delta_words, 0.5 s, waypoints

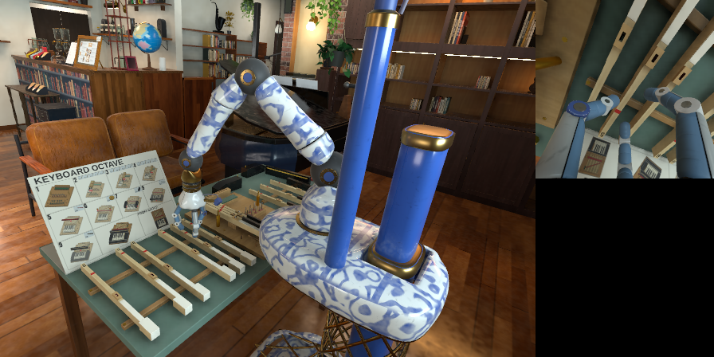R -218 582 909, 0 100 0, -61 0 -80, 48, tips 0 -17 147, 34 20 147, -34 20 146. Base. Camera 650, 3 38 92, 100 -8 0

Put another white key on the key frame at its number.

R left 1 down 30 near 1 close 1t500500499i500500500m500500500 B500500500
